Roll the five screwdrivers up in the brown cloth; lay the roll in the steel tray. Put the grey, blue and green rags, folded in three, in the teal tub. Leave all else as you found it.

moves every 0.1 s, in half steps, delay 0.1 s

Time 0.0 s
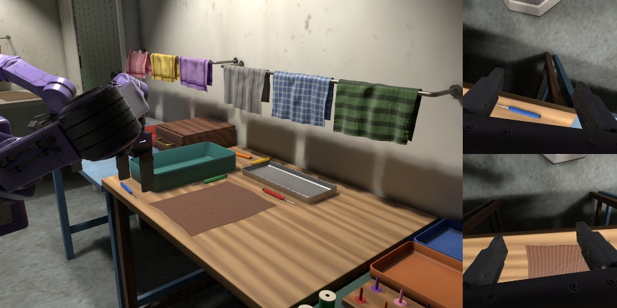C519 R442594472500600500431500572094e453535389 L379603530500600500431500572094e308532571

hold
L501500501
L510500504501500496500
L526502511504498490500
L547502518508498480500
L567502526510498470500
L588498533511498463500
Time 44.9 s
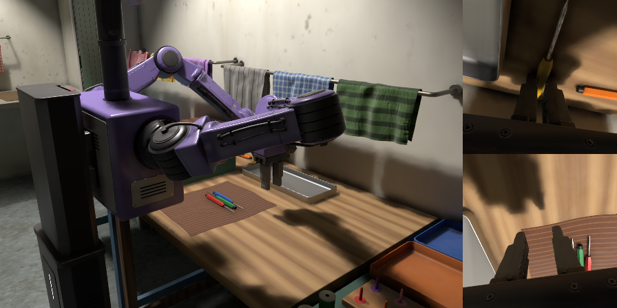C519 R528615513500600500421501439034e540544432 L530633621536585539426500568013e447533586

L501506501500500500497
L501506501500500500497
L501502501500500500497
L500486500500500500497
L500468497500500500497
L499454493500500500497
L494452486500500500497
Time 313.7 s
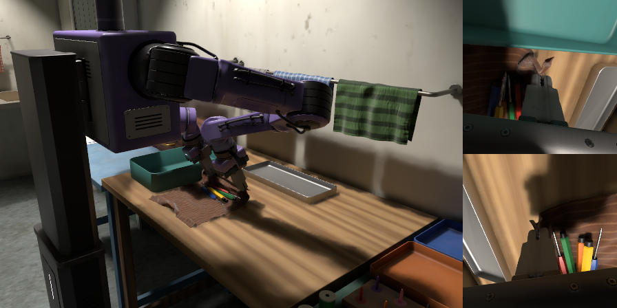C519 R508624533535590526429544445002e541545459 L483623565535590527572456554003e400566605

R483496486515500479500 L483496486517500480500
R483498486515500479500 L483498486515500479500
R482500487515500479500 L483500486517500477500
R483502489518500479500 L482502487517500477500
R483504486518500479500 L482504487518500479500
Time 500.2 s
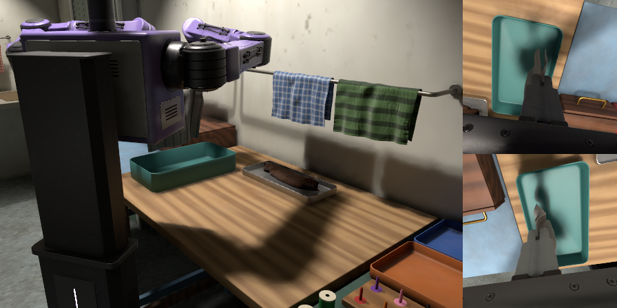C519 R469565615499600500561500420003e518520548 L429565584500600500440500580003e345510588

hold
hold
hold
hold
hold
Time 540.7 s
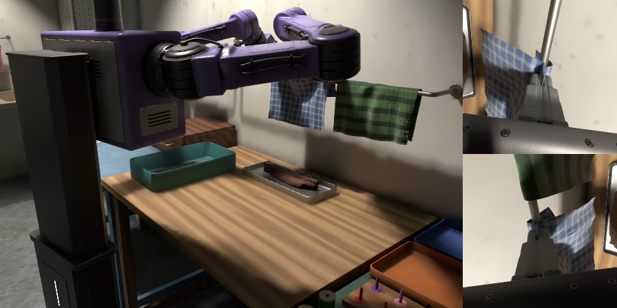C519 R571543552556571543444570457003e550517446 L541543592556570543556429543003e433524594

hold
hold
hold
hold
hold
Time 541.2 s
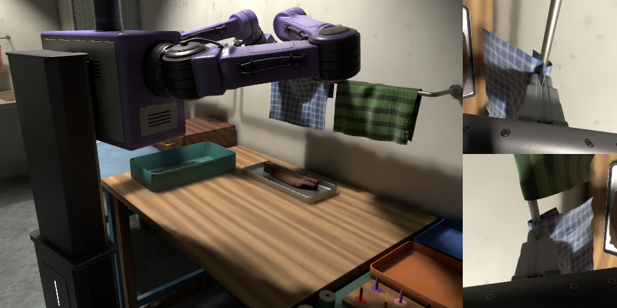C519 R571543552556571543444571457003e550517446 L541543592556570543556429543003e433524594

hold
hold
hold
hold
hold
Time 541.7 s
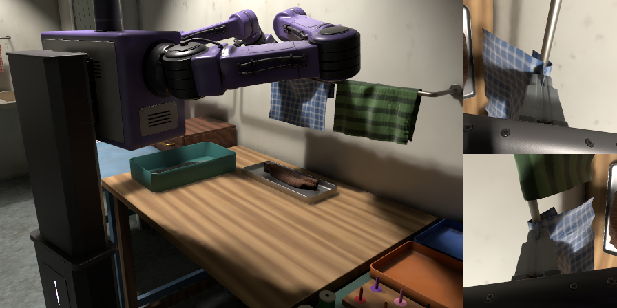C519 R571543552556571543444571457003e550517446 L541543592556570543556429543003e433524594

hold
hold
hold
hold
hold
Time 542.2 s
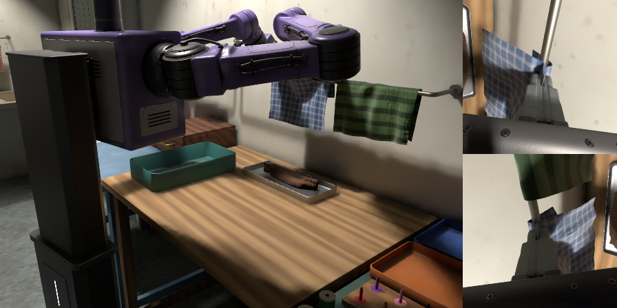C519 R571543552556571543444571457003e550517446 L541543592556570543556429543003e433524594

hold
hold
hold
hold
hold
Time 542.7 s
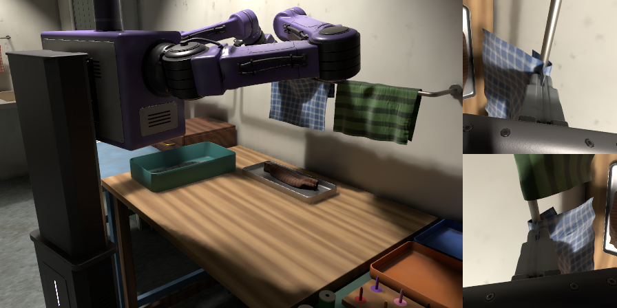C519 R571543552556571543444571457003e550517446 L541543592556570543556429543003e433524594

hold
hold
R496490496500502500500 L494490497499500501497
R493482490497502500500 L490480493499498504500
R487474487496502501500 L484474490
R484474485494502503500e500494503 L480474486500496506506e500488497
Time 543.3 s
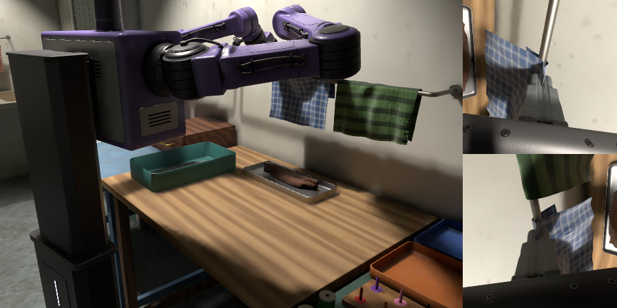C519 R570541551556571542443570457003e550516446 L540541591555571543557430543003e433523594

R479474482494502503500 L476474485500496506500e497490500
R474476480494502503500 L472476483499496507500
R467476476492500506500 L467476482496496507500
R460474475492496509500 L463476478493496510500
R459480479490492510500 L457480475492494511500e496480501
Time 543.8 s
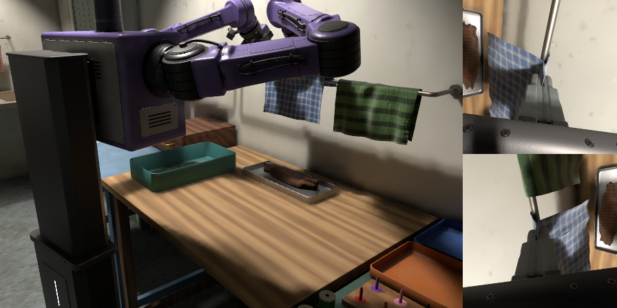C519 R565535547554575538441566454003e549514446 L534535587551574544559433546003e432519594

R463486486489488511500 L453486473492492511500
R470496499489484511500 L450494476490486510500
R473504510486478511500 L448502482487480510500
R472508520486476511500 L443508486486474511500
R469510526486474511500 L439510491485472513500e482474507
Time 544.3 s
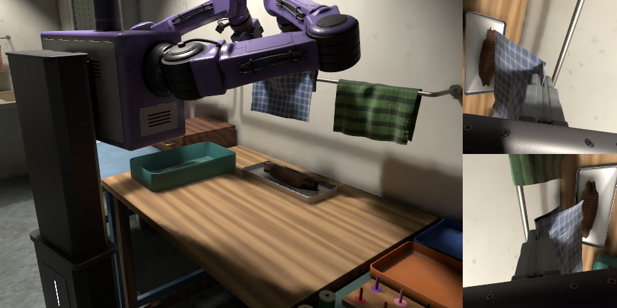C519 R557533545543582537442556441003e549511446 L523533582541581542558442556003e430514595

R466514531487474510500 L435512495485472513500e479478510
R465516533487474510500 L431516496485474513500
R463518537487474510500 L431518499486472511500
R461518540486474511500e503502548 L431520499486472511500
R461518540486474511500 L434520499485472513500
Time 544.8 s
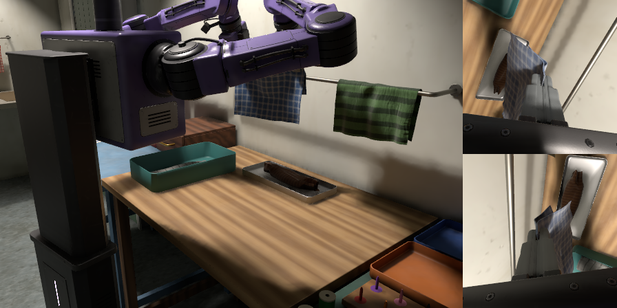C519 R550537553529589535451545425003e550510453 L509536581525588540549453574003e424508598

R462518538487474510500 L435520498483472511500
R463518537487474507500 L439520496485472510500
R463520537486472506500 L443520495484472507500e469488512
R462520536484472502500 L448520493484472504500
R463522537484472502500 L449522495483472503500
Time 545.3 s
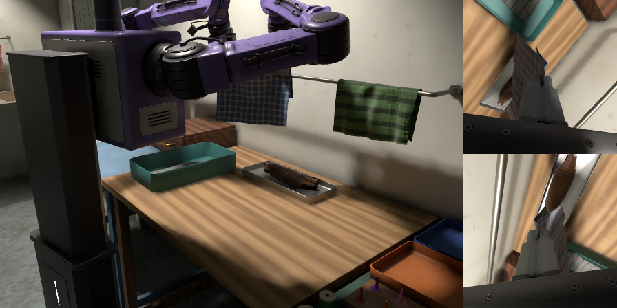C519 R541541561516594529466533412003e550510465 L495541580511594533535466587003e416503600

R462522538486474500500 L450522493483472503500
R462522538486474500500e488504558 L450524493483472503500
R461524537486474500500e486508559 L450524493484472502500
R461526540484472502500e483510560 L452526492484472502500
R461528540486472503500e479506564 L453528493484472502500
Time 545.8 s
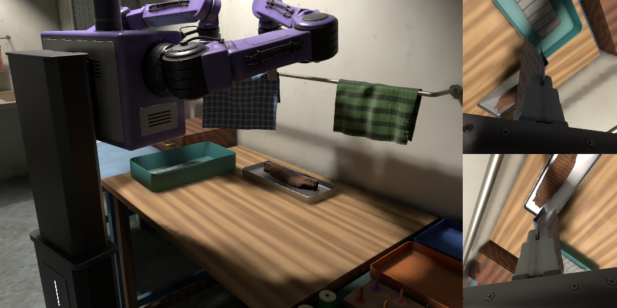C519 R532547571509598519487520403003e546510481 L483547579503598521513479597003e406502604

R459528541486472503500e476508564 L455530495484472502500
R459530541486474500500e474512564 L456530493484472502500
R458530543486474500500 L456532493484472502500
R458532543486472500500 L459532493484472502500
R458532546486472500500 L459532493484472502500
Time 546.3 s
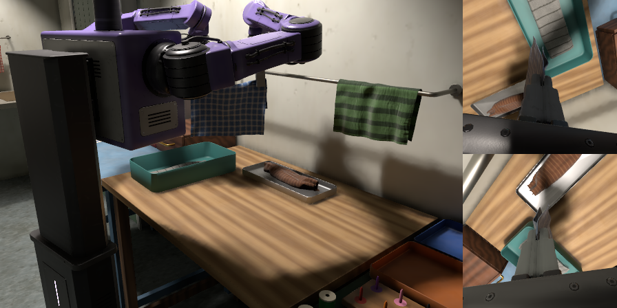C519 R524553580505599510506510401003e542512492 L474553577499599511494489599003e399504607

R458534546486472500500 L462534493483474503500e463524512
R459532544487474502500 L465534493484474502500e465528510
R471524530 L477524495490482501500
R486510514496492501500 L489510497
R499500501500498500500 L497502497499498501500
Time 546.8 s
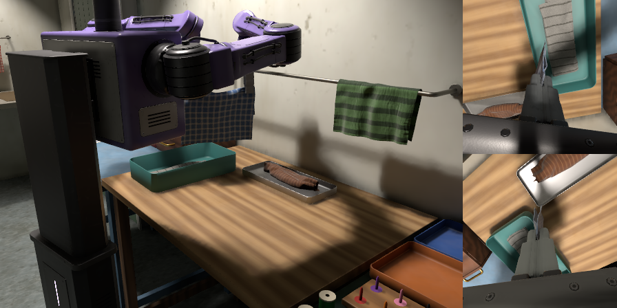C519 R515560589503600501524500403003e532515506 L466560576497600500475500597003e391509609

hold
hold
hold
hold
hold
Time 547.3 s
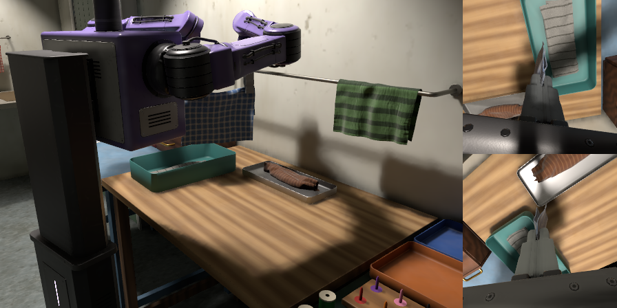C519 R516560589503600501525500403003e532515507 L466560576496600499475500597003e391509609

B500500502
L501498499 B500500511
B500500527
R496500501 B500500544
R493500504 L494500503 B500500557
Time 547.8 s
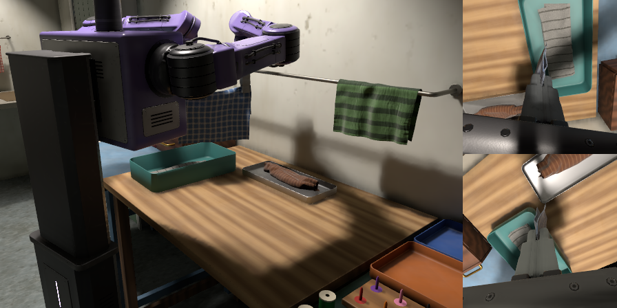C519 R511560593503600501530501404003e531515510 L462560578496600499470499595003e387509608

L493500504 B500500565
R496500501 B500500569
L499500499 B500500568
B500500563
B500500554
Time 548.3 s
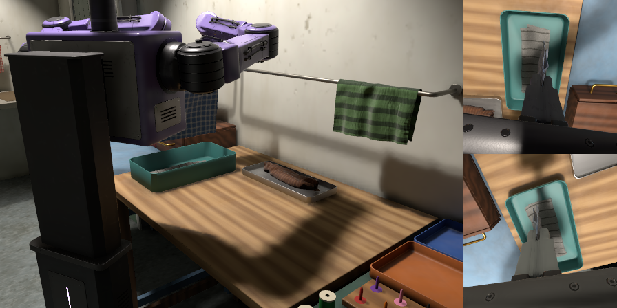C519 R481560612503600502552500414003e522515536 L437560586497600498448500586003e359509596

B500500541
B500500525
R504498499 L504500499
R507498499 L507500499
hold
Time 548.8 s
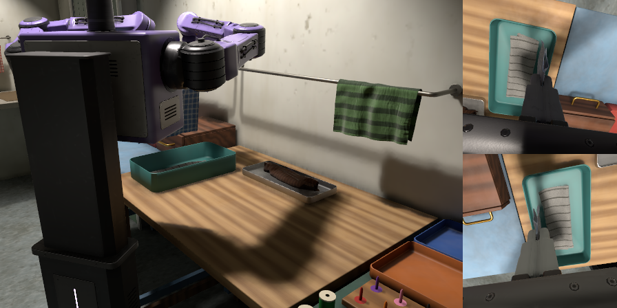C519 R467560618503600502561500420003e514515549 L426560587497600498439500579003e344509587

hold
hold
hold
R499500499
hold
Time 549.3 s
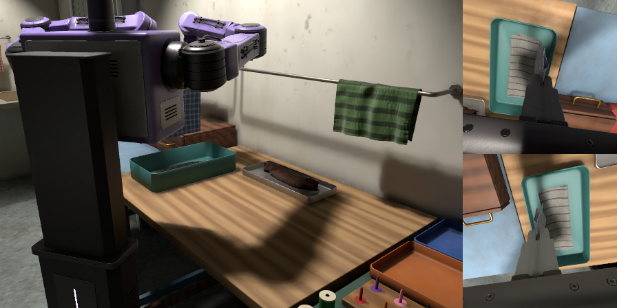C519 R468560617503600502560500420003e515515548 L427560587497600498439500580003e345509588

hold
hold
hold
hold
hold
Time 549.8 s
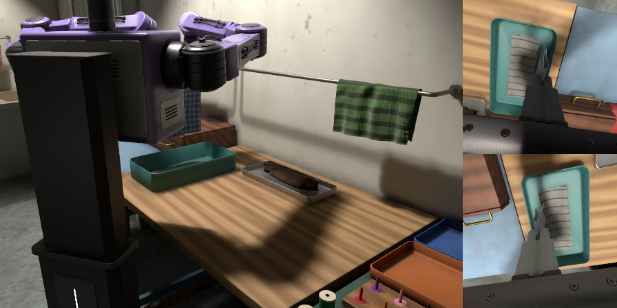C519 R468560617503600502560500420003e515515548 L427560587497600498439500580003e345509588

hold
hold
hold
hold
hold
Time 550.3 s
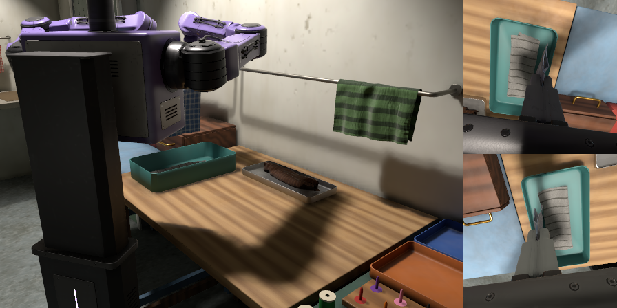C519 R468560617503600502560500420003e515515548 L427560587497600498439500580003e345509588

hold
hold
hold
R500528503 L499528501
R500556503 L500558503
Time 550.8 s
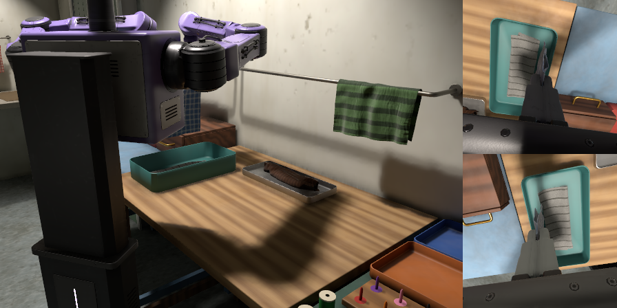C519 R468561617503600502560500420003e515515548 L427561587497600498439500580003e345509588

R501576504 L501576504e500542508
R501576504501500499500 L501574507e500548508
R501570504 L501568504
R500564503e501538501 L501564501
R501556501501500499500e500536500 L499558499e500524503
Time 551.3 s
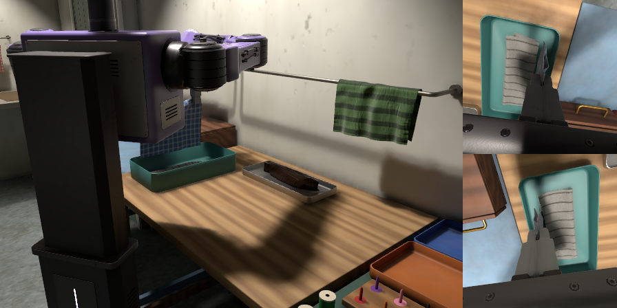C519 R468576618503600503560500420003e515522549 L427576588497600498439500580003e345517589

R500552500 L500552500e496530501
R501546501 L500544500e499528501
R501542499 L501540499
R503532497 L503532497
R504530493 L504530493
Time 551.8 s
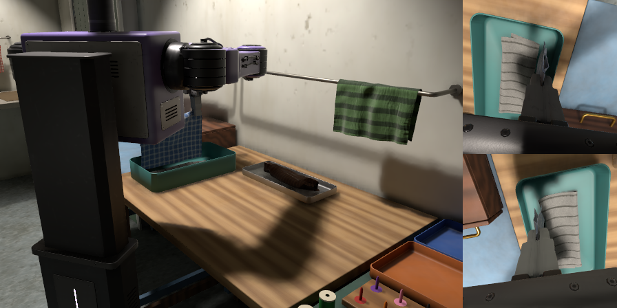C519 R468587619504600503560500420003e515529549 L428587588497600498439500580003e346524590

R507526490 L507526490
R510522487 L510522487
R513520484503500500500 L513520484503500500500
R514518480504498501500 L515518482
R517518477 L517518477504500501500
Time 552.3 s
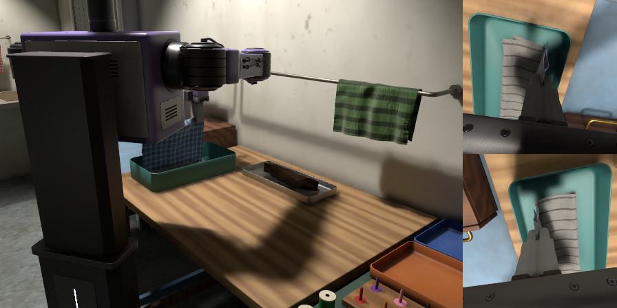C519 R470592616504600504560501420003e518532547 L430592585497600499440499580003e348526591

R520516474503500503500 L520516474e525514505
R520518474 L520518474e528512505
R521518476 L520518474501500501500e528512505
R518520476 L518520476
R518520476 L518520476500500500500
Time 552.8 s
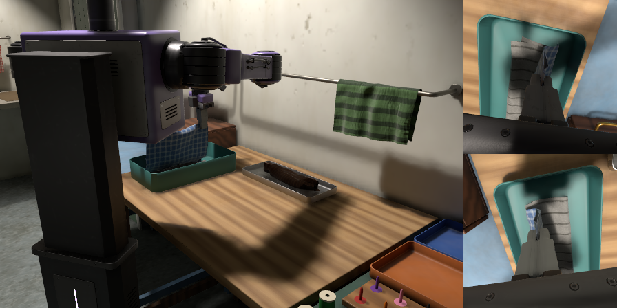C519 R474596610503600506561503420003e525533543 L434596580495600501440497580003e354528592

R518522476497500500500 L518520476499500499500
R520522474 L518522473
R518522476 L518522476499500499500
R520522474499500499500 L518522476
R518522476e518514481 L520522474497500497500
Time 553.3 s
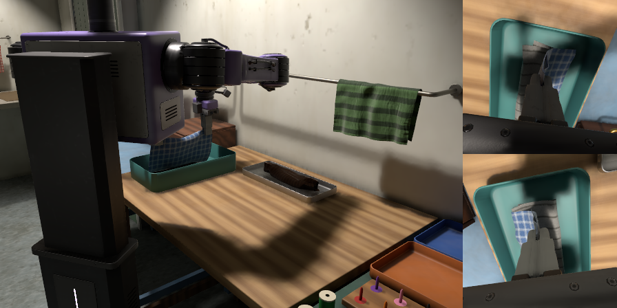C519 R478601605503600505560502420003e530535539 L438601574496600500440498580003e359531593

R520524474499500499500 L520524474e524524498
R520524474 L520524474
R520524474499500499500 L520524474
R520524474 L520524474499500499500
R520524474499500499500 L520524474
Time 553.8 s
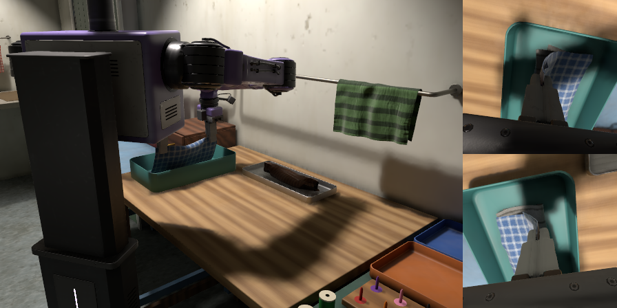C519 R483607599504600504560501420003e534538535 L442607568497600499440499580003e365535593

R513518482 L513516482
L506508491
hold
hold
hold
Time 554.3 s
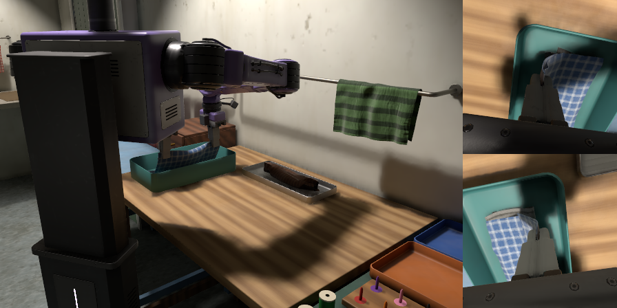C519 R485610596504600503560500420003e537539532 L444609566497600498440500580003e368537592

hold
hold
R493498510491500492500 L493496510490500493500
R486496520482500485500 L485496518480500486500e436520493
R479494527474498478500 L479496527473498479500e415532486
R478496526473498476500 L476498527473498479500
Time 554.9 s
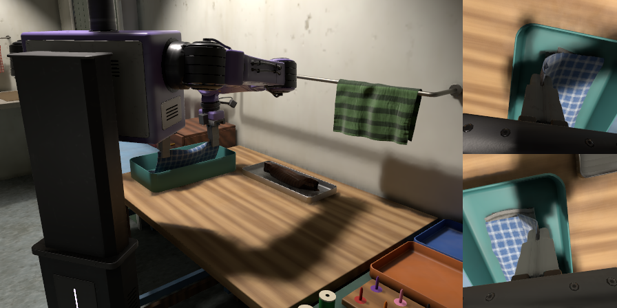C519 R484609598508600499560494420003e533538536 L444609567501600493440506580003e363538592

R479498524476500479500 L479500524474500480500
R485502518477500480500 L485502518476500482500
R487504518480500483500 L489504517479500482500
R487508518482500485500 L487508518480500483500
R486510520483500486500 L485510518483500486500
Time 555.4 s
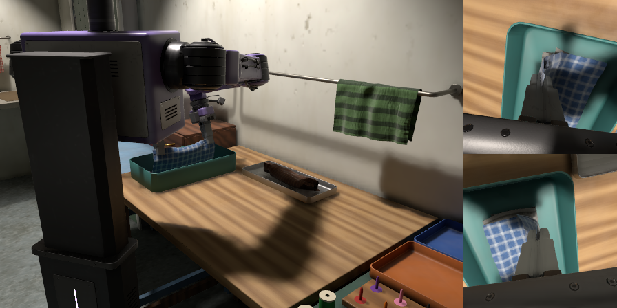C519 R480609604525594478557468425003e511536550 L439609572517594472443533575003e346544588

R485510518487500487500 L485512518486500489500
R486510517 L486512517
R489510514 L489512514
R489512514 L489512514501500501500
R489512514501500501500 L489510514
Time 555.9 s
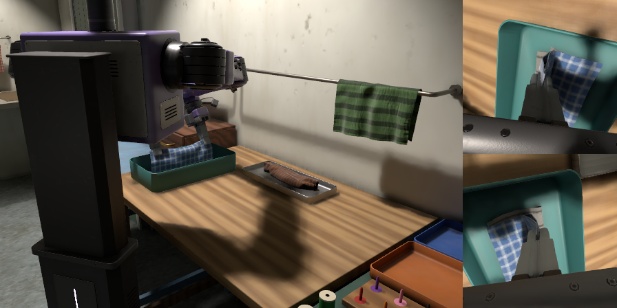C519 R477611607531591471555458427003e500538553 L436612576523591465445542572003e342546586

R490508510 L492508511
hold
R499500501
hold
hold
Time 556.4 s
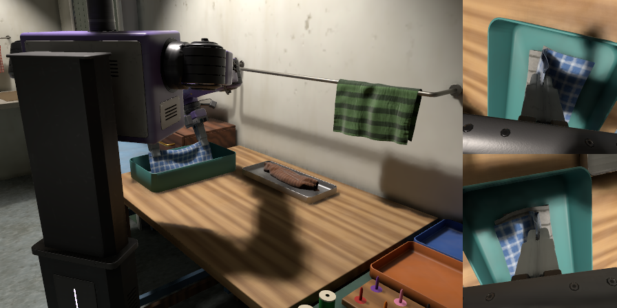C519 R475613609530591472555459427003e496540553 L434613578522591465445541573003e341546585

hold
hold
R496506507503498503500 L494504509503500503500
R490512513506498503500e490514499 L490512513504500504500e499506499
R487518518507498504500 L487516518506500506500e500508497
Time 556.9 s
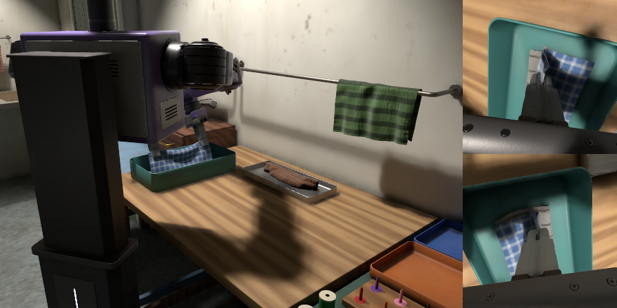C519 R475614610530591473556460427003e496540553 L434614579521592466444540573003e341546585

R486520517509500503500 L486520517507500504500
R486520517510500504500 L487520516509500506500
R489520514510500504500 L487522513509500506500
R492522511509500506500 L492522511507500507500
R493524510507500504500 L493522510506500506500
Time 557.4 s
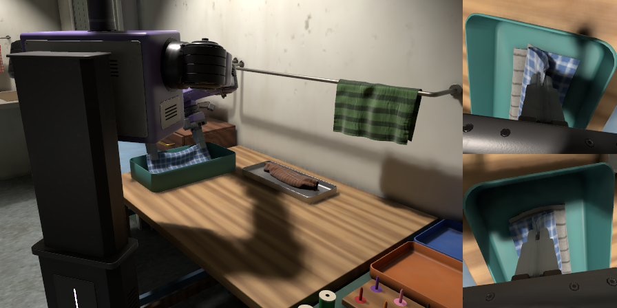C519 R472618613527594478557466425003e493543553 L431618582518594471443534575003e341547585

R493524510507500504500 L493524510506500506500
R493524510507500504500 L493524510507500504500
R492526509507500507500 L493526507507500504500
R493528507507498507500 L494528506509500506500
R496528504507500507500 L496528504509500506500
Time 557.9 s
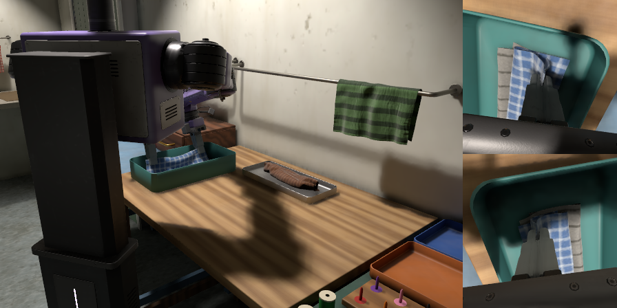C519 R470623616524596483558472423003e492545553 L430623585514596476442528577003e342548585

R499526504507500504500 L497526506507500504500e507512499
R500518503506500503500 L497518503504500504500e506512497
hold
R500502500
L500500500
